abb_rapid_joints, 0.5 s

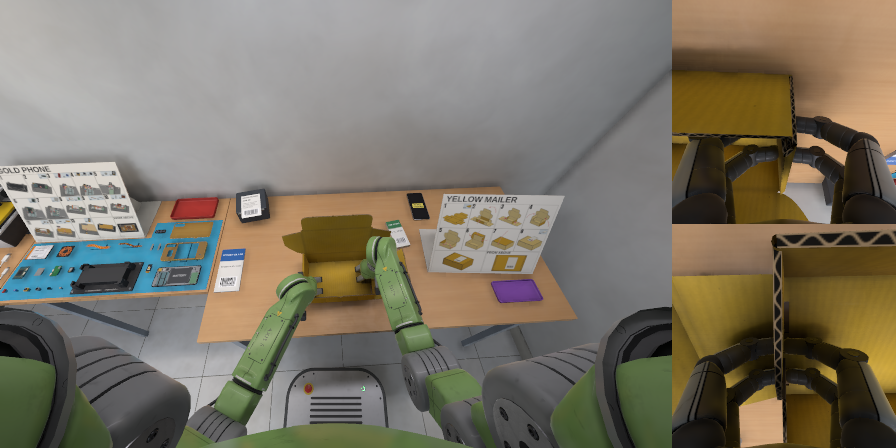R joints -11 -8 25 72 149 99 67, 467 -125 5, 12 0 -99, -7 100 0, 0, tips 19 -10 130, 18 6 130, -18 8 130, -18 -8 130. L joints -23 -28 25 93 11 -80 -38, 425 106 33, 43 3 -90, -7 100 0, 10, tips 18 12 127, 18 -13 129, -18 -12 128, -18 12 126. Torso joints 807. Base. Head 0 55. Camera 104 0 863, 57 0 -82, 0 -100 0
T_ROB_R: MoveAbsJ [-11.4,-8.2,24.9,72.4,148.5,98.9,67.4], vmax, fine, tool0;
T_ROB_R: g_MoveTo 0.0;
T_ROB_R: Set_thumb [19.1,-9.6,130.1];
T_ROB_R: Set_index [18.4,6.0,129.6];
T_ROB_R: Set_middle [-18.4,7.8,130.1];
T_ROB_R: Set_ring [-18.4,-7.5,130.3];
T_ROB_L: MoveAbsJ [-22.7,-27.8,25.3,92.8,10.8,-80.1,-37.9], vmax, fine, tool0;
T_ROB_L: g_MoveTo 9.7;
T_ROB_L: Set_thumb [18.0,12.3,126.9];
T_ROB_L: Set_index [18.4,-13.4,129.2];
T_ROB_L: Set_middle [-18.4,-12.1,127.9];
T_ROB_L: Set_ring [-18.4,12.2,126.2];
Set_torso [806.7];
Set_base [0.0,0.0,0.0];
Set_head [0.0,55.0];

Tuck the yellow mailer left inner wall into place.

T_ROB_R: MoveAbsJ [-11.3,-8.1,24.9,72.2,148.5,99.0,67.3], vmax, fine, tool0;
T_ROB_R: g_MoveTo 30.7;
T_ROB_R: Set_thumb [19.1,-27.4,131.5];
T_ROB_R: Set_index [18.4,21.2,129.6];
T_ROB_R: Set_middle [-18.4,21.5,130.1];
T_ROB_R: Set_ring [-18.4,-21.3,130.4];
T_ROB_L: MoveAbsJ [-22.7,-27.7,25.3,92.8,10.9,-80.2,-38.1], vmax, fine, tool0;
T_ROB_L: g_MoveTo 0.3;
T_ROB_L: Set_thumb [18.9,4.6,122.3];
T_ROB_L: Set_index [18.4,5.3,114.6];
T_ROB_L: Set_middle [-18.4,6.8,112.9];
T_ROB_L: Set_ring [-18.4,-5.2,116.5];
